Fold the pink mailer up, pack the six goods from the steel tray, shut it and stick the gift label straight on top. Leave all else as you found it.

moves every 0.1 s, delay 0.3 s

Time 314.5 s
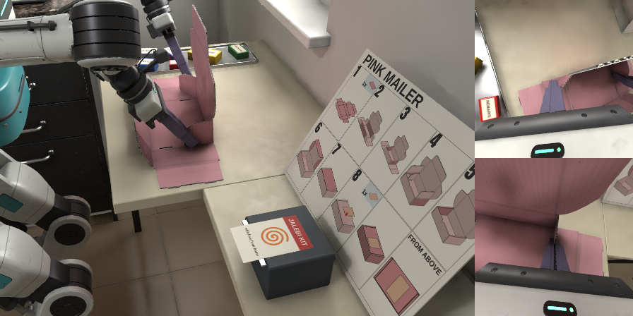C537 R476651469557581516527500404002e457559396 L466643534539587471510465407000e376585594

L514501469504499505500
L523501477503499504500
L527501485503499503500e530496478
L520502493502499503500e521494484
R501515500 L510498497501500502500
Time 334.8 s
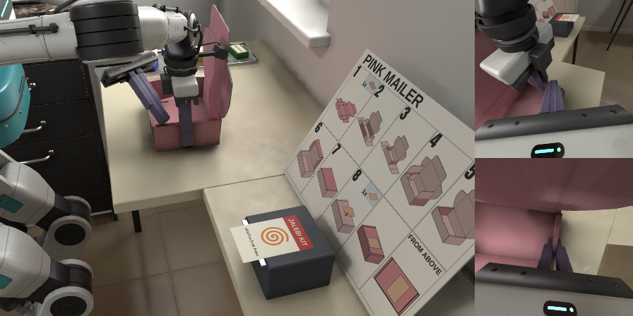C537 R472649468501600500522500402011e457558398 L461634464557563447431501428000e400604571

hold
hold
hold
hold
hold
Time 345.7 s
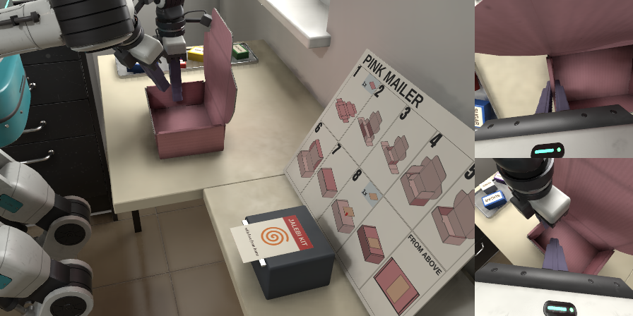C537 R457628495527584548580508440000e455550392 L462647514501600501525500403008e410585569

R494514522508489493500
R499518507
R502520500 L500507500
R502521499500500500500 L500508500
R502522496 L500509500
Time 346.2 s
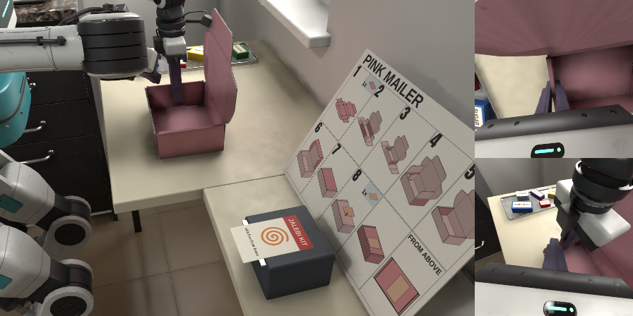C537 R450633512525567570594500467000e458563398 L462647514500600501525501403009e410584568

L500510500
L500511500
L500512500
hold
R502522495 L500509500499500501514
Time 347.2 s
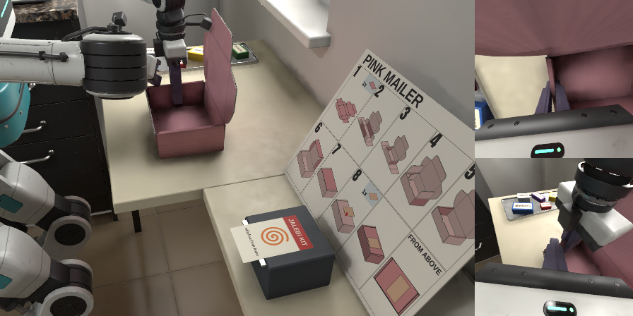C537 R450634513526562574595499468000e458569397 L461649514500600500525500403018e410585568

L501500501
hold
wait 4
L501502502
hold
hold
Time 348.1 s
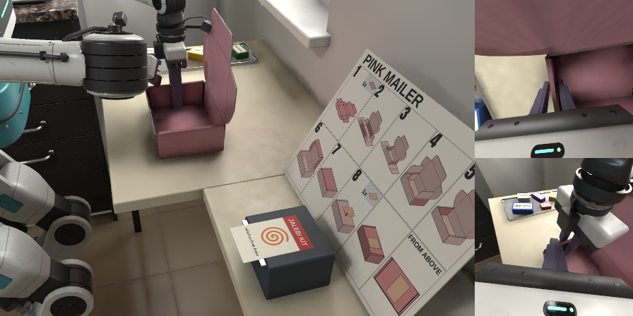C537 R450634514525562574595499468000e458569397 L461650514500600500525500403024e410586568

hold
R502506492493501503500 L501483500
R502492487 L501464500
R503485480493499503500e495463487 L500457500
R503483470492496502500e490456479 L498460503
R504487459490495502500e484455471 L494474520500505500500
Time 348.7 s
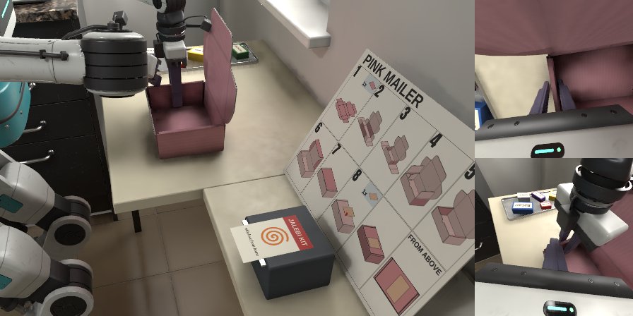C537 R450634512525565572595499468000e458567397 L461648514500600500525500403024e410585569

R504490452489494504500 L491489539500510500500
R505490450489494504500 L492496547500511500500e475495527
R505489450489494503500 L496498547500511501540e478494522
R504490449489493503500 L502500547501511501540e481496517
R503490449488493504500 L506501547501511500540
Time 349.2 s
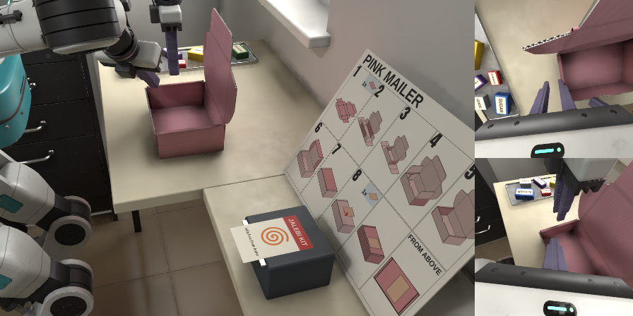C537 R452626494517576562597499475000e451546383 L459630523501600500518500402024e406577575

R504490449488493504500 L511503547500512500540
R504490449488493504500 L514505547500512500538
R504490448488493504500e481504474 L516505547501512500500
R504489448489493504500e482503479 L518505548501512500500
R504489448488493504500e485505482 L519505548501512499500
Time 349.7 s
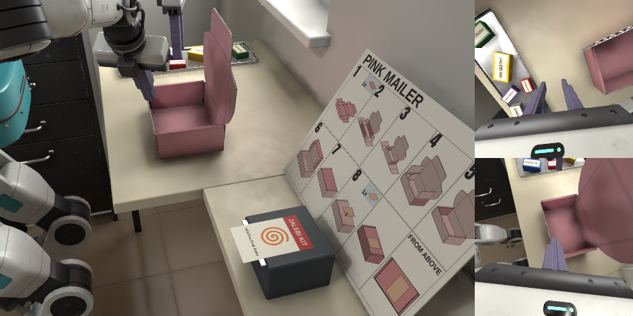C537 R454620466505588548599501487000e438542362 L461630550500600499496499400051e396575584

R504490451489494503500e487504487 L519505548501512499500
R502494470493496502500 L519505548501512499500
R500498489 L518505545501512499500
L512504528
hold
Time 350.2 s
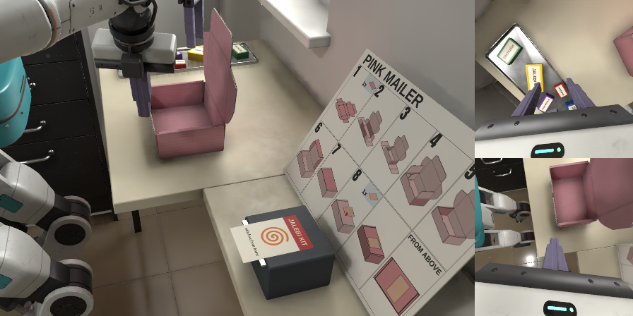C537 R456613438494595530600506499000e429545350 L471633577499600499473499404068e397574583

hold
L500500500501501500500
hold
hold
hold
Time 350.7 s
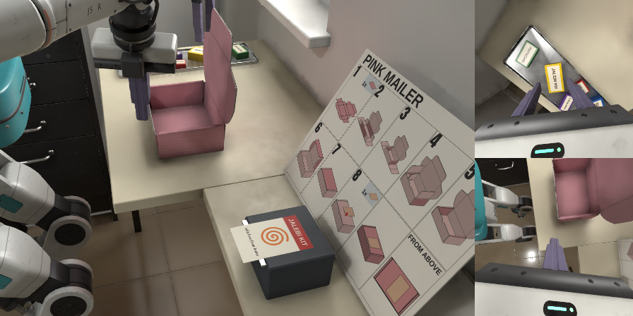C537 R456613436493596527600507500000e428545350 L476634589500600500463500407068e401574580

hold
L500500499
hold
L499499500
hold
L500500500
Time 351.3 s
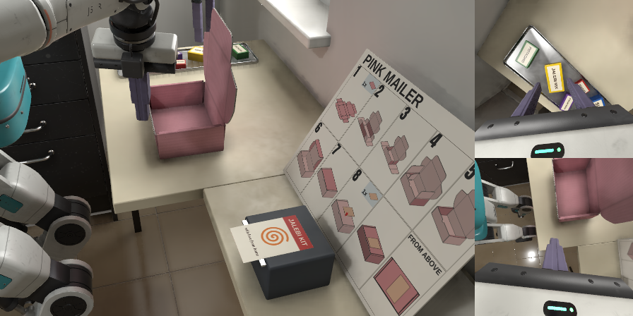C537 R456613436493596527600507500000e428545350 L476634589500600500462500408068e402574580

hold
L501507499
L501519497
L500527497
L500529499
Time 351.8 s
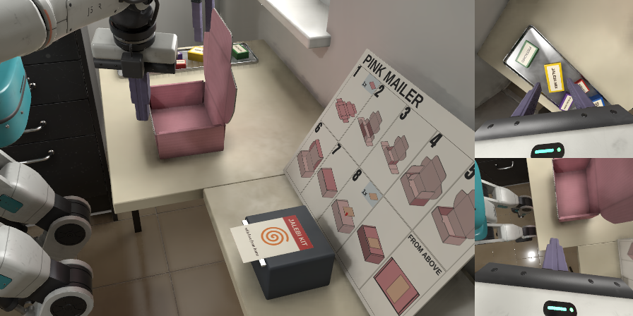C537 R456613435493596527600507500000e428545350 L476634589500600500462500408068e401574580

L500525500
L500517500
L500509500
hold
hold
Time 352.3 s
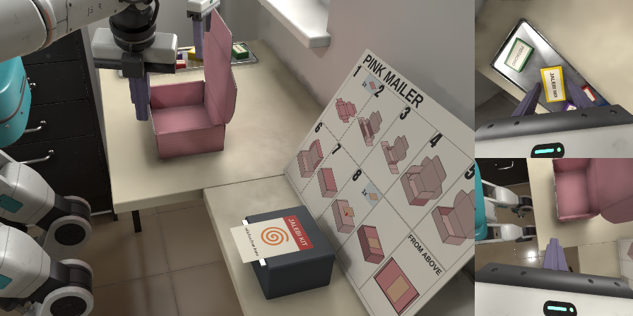C537 R456613436493596527600507500000e428545350 L476648588500600500462500408068e401580579

L500500500500500500478
hold
hold
hold
hold
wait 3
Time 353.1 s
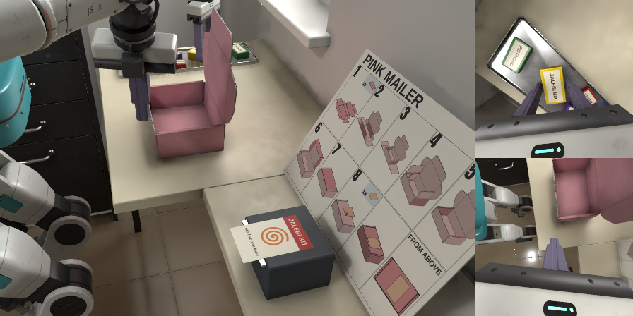C537 R456613435493596527600507500000e428545350 L476649588500600500462500408052e401581579

L500481499e497488503
L498463495500499500500
L494465486500496500500
L490478474500494500500
L485487463500492500500
L482490454499490500500
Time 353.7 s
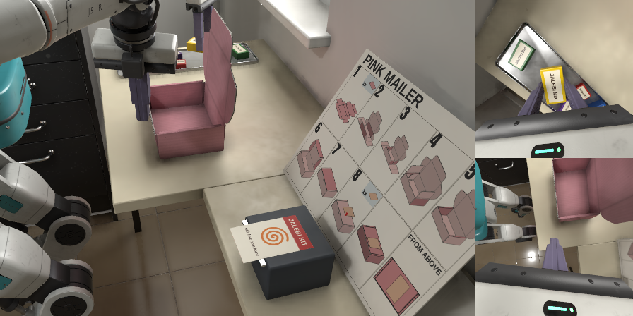C537 R456613435493596527600507500000e428545350 L475639586500600500463500407051e400577580

L480491449499489501500
L480492449499489501500
L481492450499489501500e501499499
L483492450499489501500e504497497
L487494449499490501500e512499491
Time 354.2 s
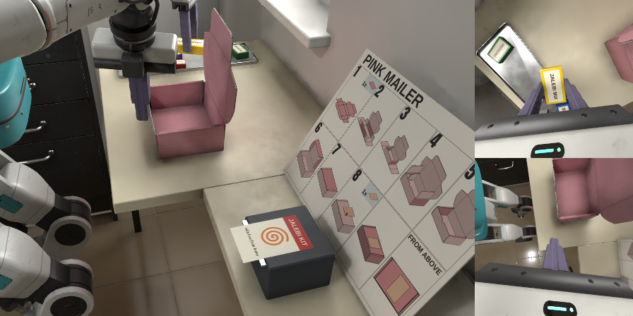C537 R456613436493596527600507500000e428545350 L466632563501600501480501402051e395576585

L491497449499490501500e515501488
L497498450499490500500
L503498451499490500500
L509498450499490500500
L513498450500490500500
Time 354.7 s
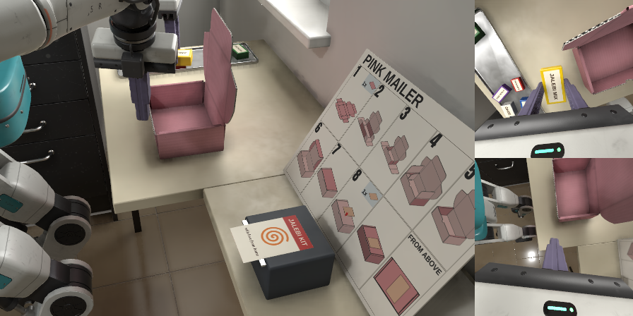C537 R456613436493596527600507500000e428545350 L458629535500600501501501400051e399575582

L514500453500490500500
L513503458499491500500
L510513470499494499500e512503480
L506525483500496499500
L503539493
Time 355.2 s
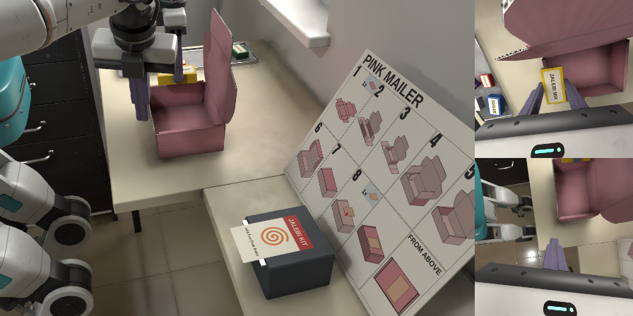C537 R456613435493596527600507500000e428545350 L464629508499600501520501402051e414576565

L501546498
L500534500
L500517500500500499515
L500506500500500500507
hold
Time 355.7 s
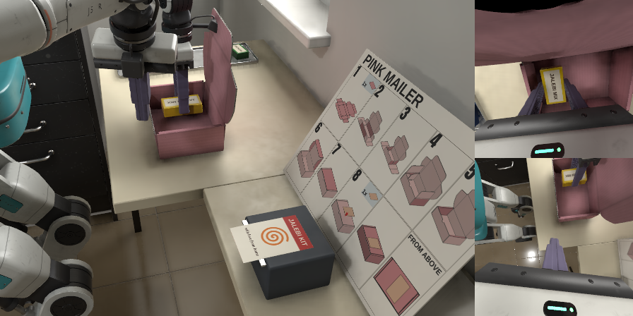C537 R456613436493596527600507500000e428545350 L466647502499600500525501403051e417583558

hold
hold
hold
hold
hold
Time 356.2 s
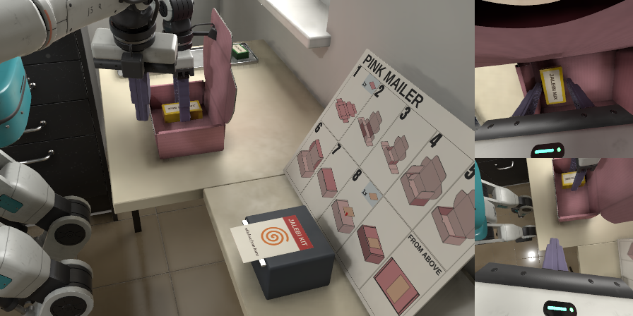C537 R456613435493596527600507500000e428545350 L466650501500600500525500403058e417585558

L500477500
L500456501
L498455504500500499500e501476505
L496466508e498480508
L493480520501499498500
L490491532501498497500
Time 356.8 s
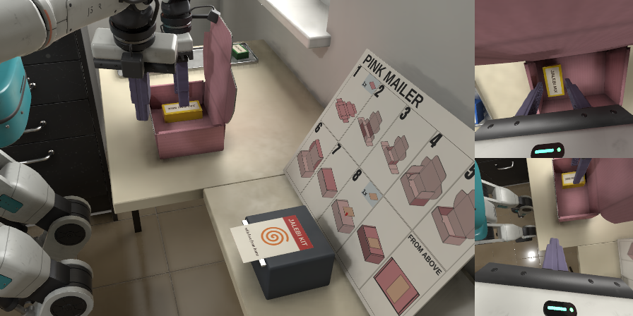C537 R456613435493596527600507500000e428545350 L466638502500600500525500403058e417581558

L486498542502498496500
L484500547502498495500
L487500547502498495500
L492500546502498496500
L499500545502498496500
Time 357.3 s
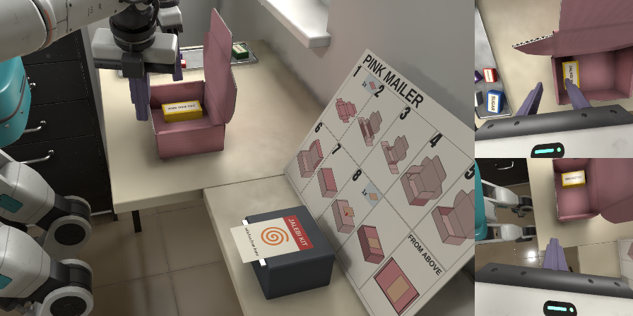C537 R456613436493596527600507500000e428545350 L461630518507600502528500404058e410576570

L505500546502498496528e475496519
L513501544502498496500
L520501541502498495500
R500500500 L527503539502497495500
L532504540503497495500
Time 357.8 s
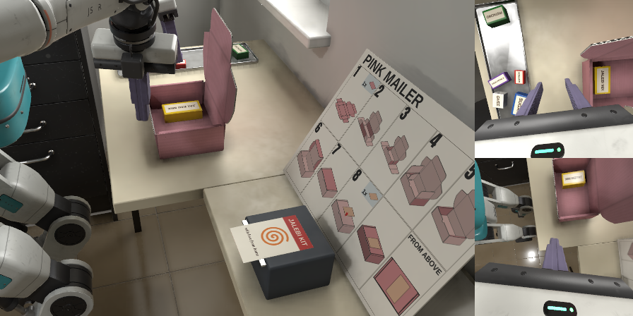C537 R456613435493596527600507500000e428545350 L460630544516599506532501405058e393576586

L535504541503498494500
L535503541503498494500
L534503541503497494500e506499496
L535503540502497493500e508498495
L535502541502498493500
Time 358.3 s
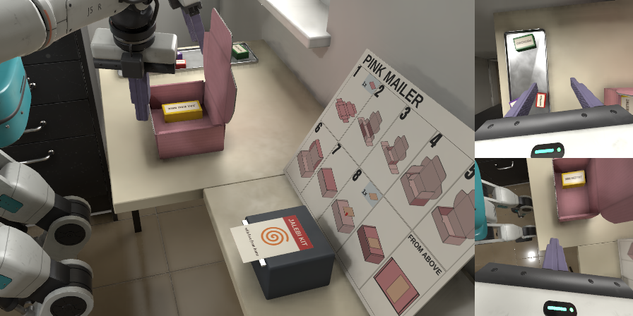C537 R456613435493596527600507500000e428545350 L476632567525596510536501407086e390577588

L535503541503498493500
L535504541503497493500
L533503537503497494500
L521501523
hold
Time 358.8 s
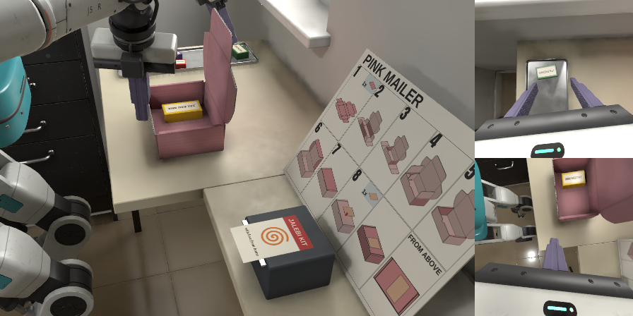C537 R456613436493596527600507500000e428545350 L495634590534593515540500408086e396577584

L502499500
hold
L501503499
L500512498
L500523497
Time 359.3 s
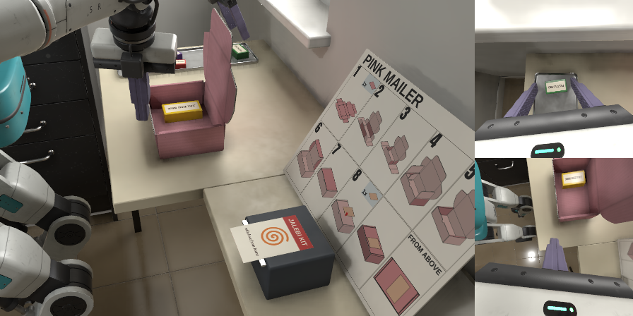C537 R456613435493596527600507500000e428545350 L503634598538591518542500409086e403577578

L500529499
L500528500
L500520500
L500512500
L500506500
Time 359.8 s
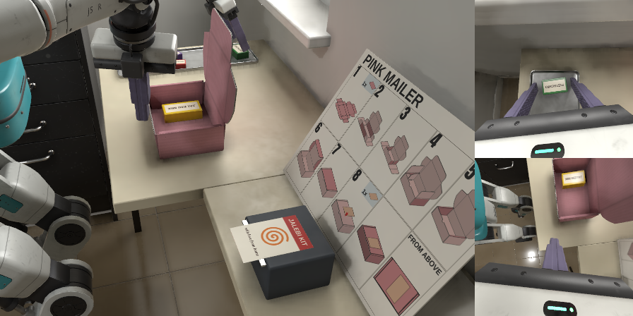C537 R456613436493596527600507500000e428545350 L503645597538591518542500409086e402581578

hold
hold
L500500500500500499478
hold
L500500500500500500500
hold
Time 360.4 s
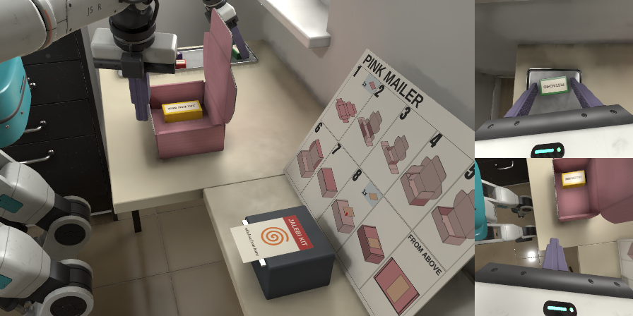C537 R456613435493596527600507500000e428545350 L503649597538591518542500409086e402584577

hold
hold
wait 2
L499481499e499489504
L497464497500502500500e496483508
L490467489500505500500e487486514
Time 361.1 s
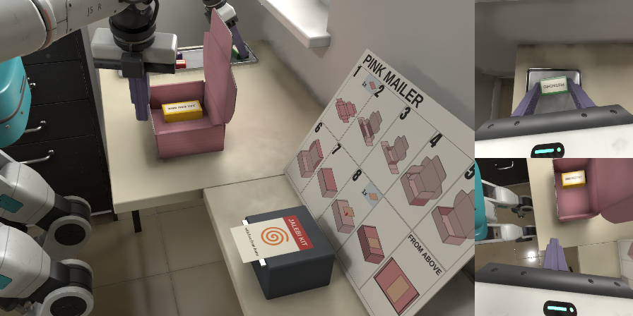C537 R456613435493596527600507500000e428545350 L503649597538591518542500409069e402585577

L484480480500509500500
L476489471499513501500
L469493463499517501500
L466495460500519501500
L467495459499519501500
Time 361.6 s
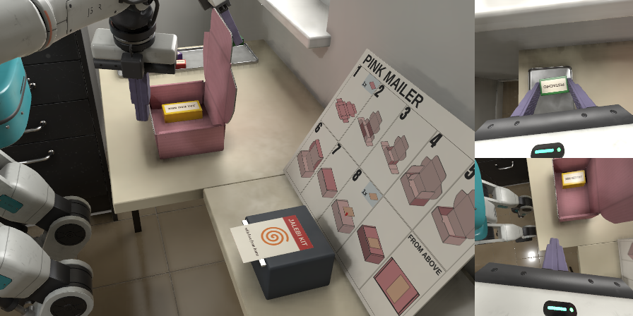C537 R456613436493596527600507500000e428545350 L498636591541590515533500405069e396579583

L467496459499518501500
L466495459499518501500
L465495459499519501500e478496509
L466496460499519501500e482494507
L467496460499518501500
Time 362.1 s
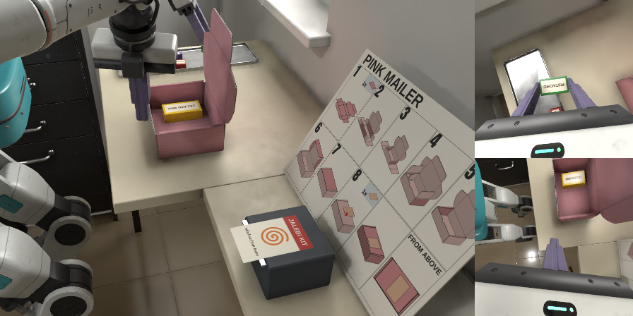C537 R456613436493596527600508500000e428545350 L479633569543590500499501400069e381579593

L468495459500518500500
L473496457500518500500
L479498456499518501500
L485499455499518501500
L491499454500517501500
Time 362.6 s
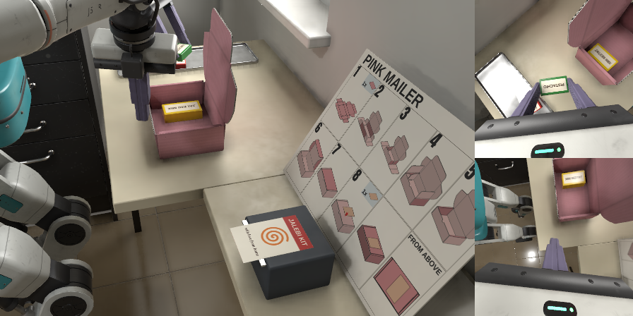C537 R456613436493596527600508500000e428545350 L460630547541590486465501406069e371578597

L500499453500517500500
L509499453499517500500e536500484
L513499452499517500500
L515499450500518500500
L515499449500518500500
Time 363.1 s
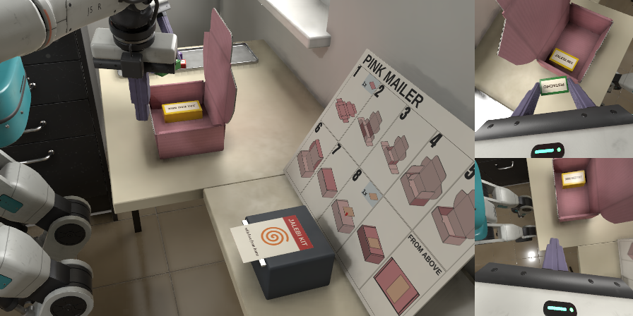C537 R456613435493596527600507500000e428545350 L456629521532591473436500423069e380579593

L515499450499518499500
L515499451499518499500
L515499451500517499500
L514501455500516499500
L512505462500514499500
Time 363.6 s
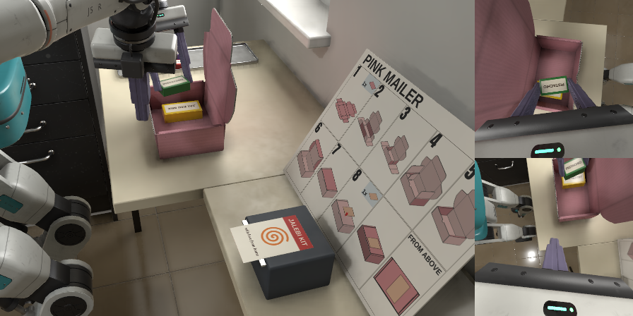C537 R456613435493596527600507500000e428545350 L464629493521591463413500450069e402580578

L509514474499509499500e513503478
L506525485499505499500
L505539495
L504546500500500500500
L502533501
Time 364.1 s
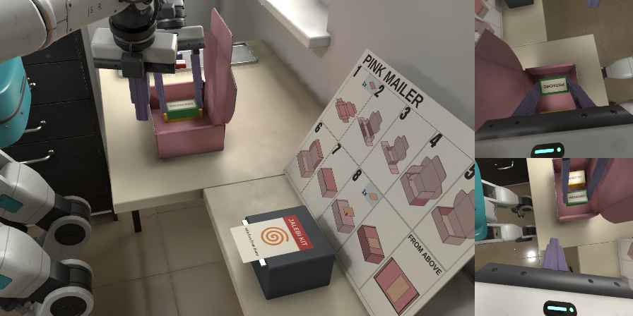C537 R456613435493596527600507500000e428545350 L470633473511591459403500474069e416581559

L501516501500500500514
L500506501500500500507
hold
hold
hold
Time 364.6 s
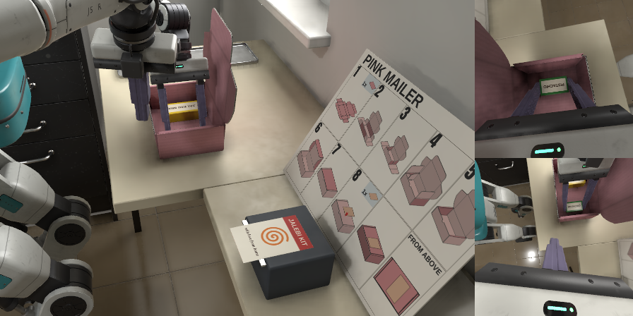C537 R456613435493596527600507500000e428545350 L471650472510591459403500475070e416590557

hold
hold
hold
hold
hold
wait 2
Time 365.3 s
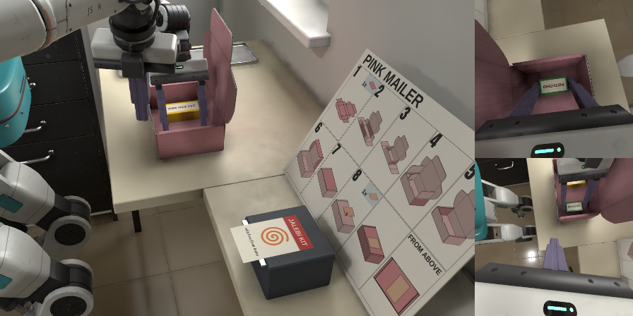C537 R456613435493596527600507500000e428545350 L471650472510591459403500475076e416591557

L501477500
L500455501
L498455504501499500500
L496467509501497501500e500481507
L492480522501492502500e493485517
L487492535502488504500
L483498545503485505500
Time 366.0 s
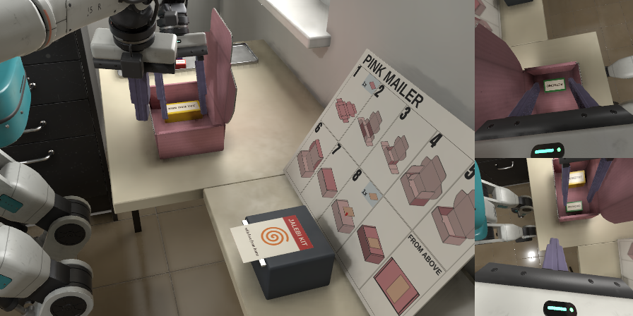C537 R456613435493596527600507500000e428545350 L471634473511591460404500474076e417584558

L482500549503484505500
L481501551504483505500
L481501552504483506500
L481500552504483506500e470493527
L480500552504483506480e469492525
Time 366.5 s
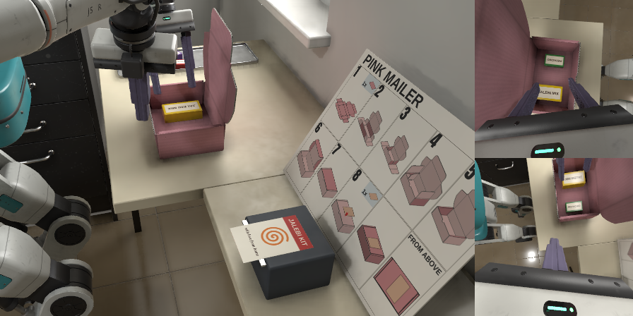C537 R456613435493596527600507500000e428545350 L463630496514593468414496449076e407579573

L480501551504483506500e467493524
L482501550504483505500
L484502551504483505500
L484503552504483506500
L485504553504483506500
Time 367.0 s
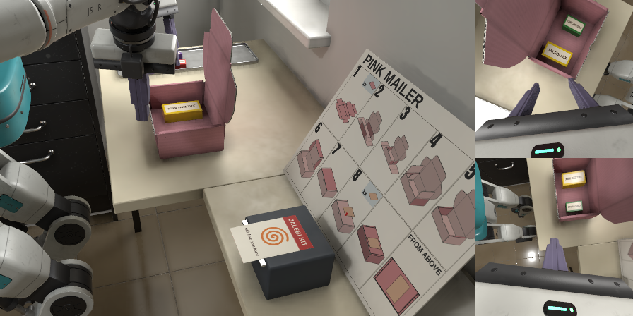C537 R456613435493596527600507500000e428545350 L452630525514597479437493423076e390576588

L485504553504483505500
L485504553504483505500
L484504553504483505500
L484504553504483505500e479495505
L484504553504482506500e482495504
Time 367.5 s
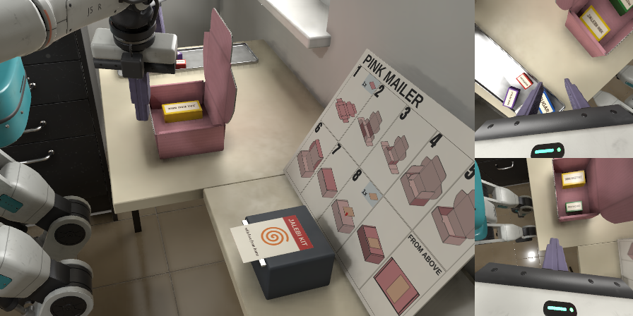C537 R456613436493596527600507500000e428545350 L444632554510599490466494406056e373575596

L485503553504482505500e484496503
L485503549504484505500
L491502529503491503500
L497501509
L500500501501500500500
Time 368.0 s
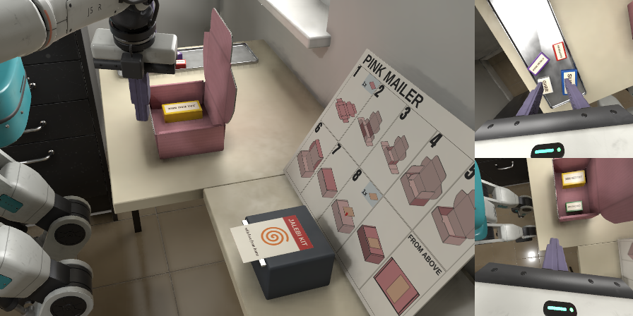C537 R456613435493596527600507500000e428545350 L435634584502600498500498400056e361573599

hold
L500501499
L497508499500499500500
L494518500500497500500
L495528501
L498533500
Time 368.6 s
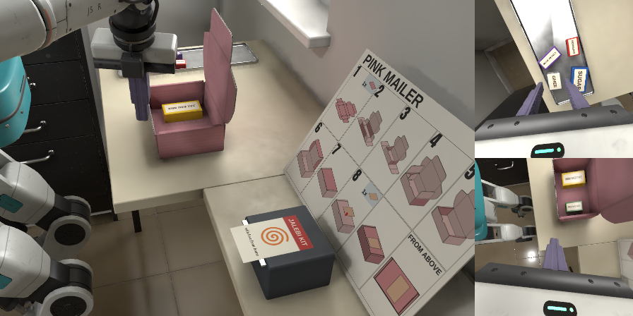C537 R456613436493596527600507500000e428545350 L433634589500600500505500400056e359573599

L500525500
L500514500
L500506500
hold
hold
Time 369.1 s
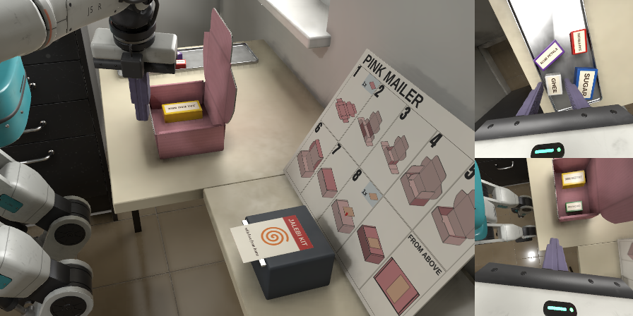C537 R456613436493596527600507500000e428545350 L432648589500600500508500400056e357576599

L500500500500500500478
hold
hold
hold
hold
hold
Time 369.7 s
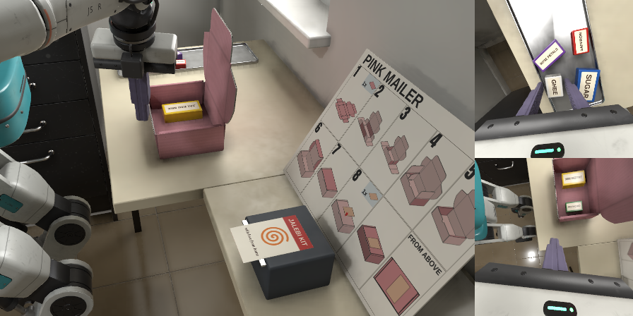C537 R456613435493596527600507500000e428545350 L432649589500600500508500400052e357576599

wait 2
L501481498
L502465496
L505467488
L510479478500499500500
L515488467500498500500e522497497
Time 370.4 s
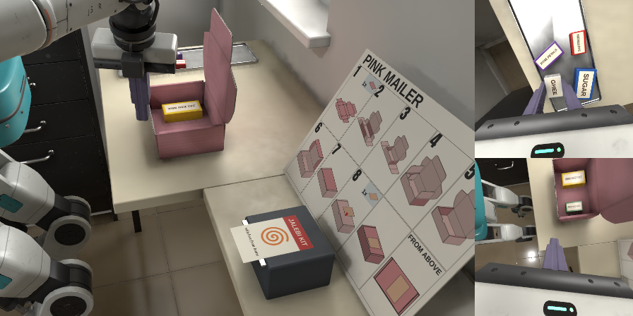C537 R456613436493596527600507500000e428545350 L432644588500600500508500400039e357576599

L519492458500498501500e529497495
L521493454500498501500
L521494453499498500500
L521494453499497499500
L521494453
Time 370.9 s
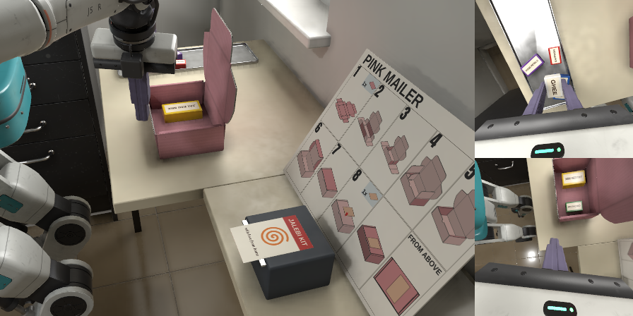C537 R456613435493596527600507500000e428545350 L439634572500600501511501401039e367574598

L521494453500498500500
L521494454499497500500e538496478
L521494454
L520494454500498499500
L518496454500497499500
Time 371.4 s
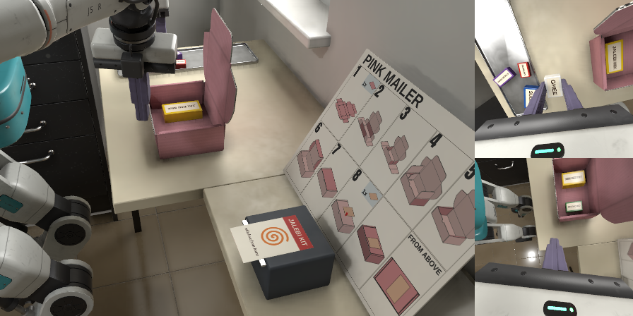C537 R456613436493596527600507500000e428545350 L451631545500600501515501401039e388574589

L516498453
L515498452499498500500
L515498451500497500500e528495464
L515499450500498499500e525494463
L515500451499498499500
